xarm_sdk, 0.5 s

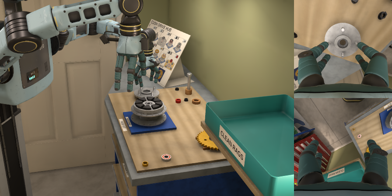R 561 -191 372, 0 0 -100, 0 100 0, 112, tips 19 -66 131, 19 66 131, -19 66 131, -19 -66 131. L 410 463 94, 0 0 -100, -60 -80 1, 68, tips 18 42 131, 19 -42 131, -19 -42 131, -19 42 131. Base. Camera 909 -1187 785, -26 87 -41, 96 29 0
right.set_servo_cartesian([560.6, -191.0, 371.8, -179.9, -0.1, -180.0])
right.set_gripper_position(850)
right.move_thumb(18.6, -65.9, 131.2)
right.move_index(18.6, 65.7, 131.2)
right.move_middle(-18.6, 65.7, 131.2)
right.move_ring(-18.6, -65.7, 131.2)
left.set_servo_cartesian([409.6, 463.5, 93.6, 179.7, -0.1, -36.6])
left.set_gripper_position(516)
left.move_thumb(18.1, 41.9, 131.0)
left.move_index(18.6, -42.1, 131.2)
left.move_middle(-18.6, -42.2, 131.1)
left.move_ring(-18.6, 42.2, 131.0)
base.move(0.0, 0.0, 0.0)

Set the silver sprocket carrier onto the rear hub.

right.set_servo_cartesian([560.5, -191.2, 371.8, -180.0, -0.2, -180.0])
left.set_servo_cartesian([409.7, 463.4, 81.5, 180.3, 0.1, -36.6])
left.set_gripper_position(519)
left.move_thumb(18.1, 42.1, 131.0)
left.move_index(18.6, -42.5, 131.2)
left.move_middle(-18.6, -42.6, 131.1)
left.move_ring(-18.6, 42.6, 131.0)
